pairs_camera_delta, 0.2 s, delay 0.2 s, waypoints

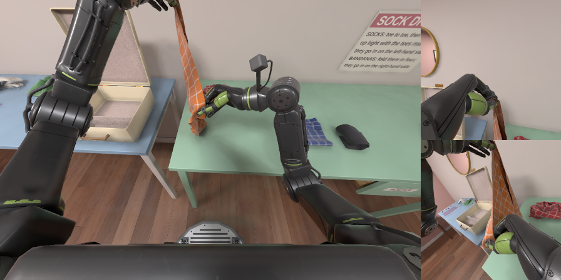R -31 -87 420, -81 52 26, -31 -76 57, 0, tips 14 42 125, 21 51 126, 5 50 125, -12 46 122, -28 49 110. L -112 -408 408, 40 -16 90, 42 91 -2, 0, tips 17 -42 125, 22 -54 127, 7 -47 125, -13 -47 121, -28 -49 110. Base. Head 0 52. Camera 720, 0 -61 -79

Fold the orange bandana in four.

R: position x=-9 y=-18 z=-46 rotation rx=-0.2 ry=-0.1 rz=+0.1 thumb thumb_x=+5 thumb_y=+36 thumb_z=-19 index index_x=-2 index_y=-21 index_z=-10 middle middle_x=+0 middle_y=-9 middle_z=-6 ring ring_x=+0 ring_y=+1 ring_z=+0 little little_x=+0 little_y=+0 little_z=+0 | L: position x=-12 y=-13 z=+20 rotation rx=-6.2 ry=+3.4 rz=-8.4 thumb thumb_x=+3 thumb_y=-35 thumb_z=-19 index index_x=-3 index_y=+24 index_z=-11 middle middle_x=-2 middle_y=+8 middle_z=-5 ring ring_x=+0 ring_y=+0 ring_z=+0 little little_x=+0 little_y=+0 little_z=+0 | base forward=+0 left=+0 turn_left=+0.0
